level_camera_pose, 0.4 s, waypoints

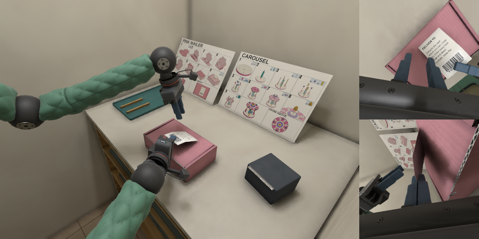R -38 470 531, 28 18 94, -16 98 -14, 0. L -9 425 630, 25 97 -7, -26 0 -96, 30. Base. Camera 589, -2 58 81, 100 3 0
R491618383528518594484598486000 L498606407525597493474500404030 B500500500

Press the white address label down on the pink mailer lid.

R490624382527518594484598486000 L504614399521598500500500400030
